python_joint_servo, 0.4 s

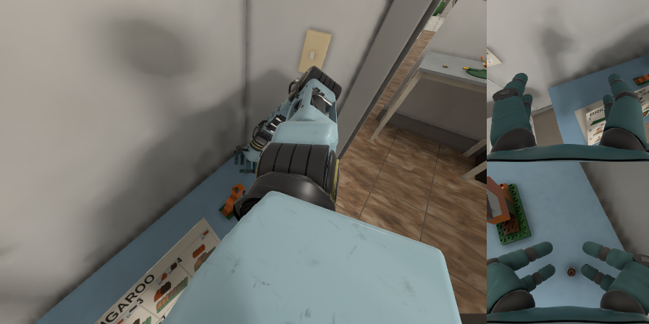R joints -17 92 -45 74 -5 42 142, 297 -536 53, 36 41 -84, 76 -65 0, 36, tips 19 -26 111, 19 26 111, -19 26 110, -19 -26 111. L joints 12 37 25 141 -104 97 -93, 423 237 438, 63 -52 -58, -63 -78 1, 112, tips 19 66 131, 19 -66 131, -19 -66 131, -19 66 131. Torso joints 756. Base. Head -67 50. Camera 82 -72 712, 25 -59 -76, -92 -39 0
right.servo_j([-0.302, 1.604, -0.793, 1.296, -0.082, 0.729, 2.476])
right.gripper.move(0.036)
right.move_thumb(0.019, -0.026, 0.111)
right.move_index(0.019, 0.026, 0.111)
right.move_middle(-0.019, 0.026, 0.110)
right.move_ring(-0.019, -0.026, 0.111)
left.servo_j([0.206, 0.641, 0.435, 2.458, -1.811, 1.696, -1.617])
left.gripper.move(0.112)
left.move_thumb(0.019, 0.066, 0.131)
left.move_index(0.019, -0.066, 0.131)
left.move_middle(-0.019, -0.066, 0.131)
left.move_ring(-0.019, 0.066, 0.131)
torso.move(0.756)
base.move(0.000, 0.000, 0.000)
head.move(-1.165, 0.869)

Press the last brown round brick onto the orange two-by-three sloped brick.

right.servo_j([-0.214, 1.498, -0.695, 1.208, -0.643, 0.838, 2.618])
right.move_thumb(0.019, -0.027, 0.111)
right.move_middle(-0.019, 0.026, 0.111)
head.move(-1.162, 0.869)
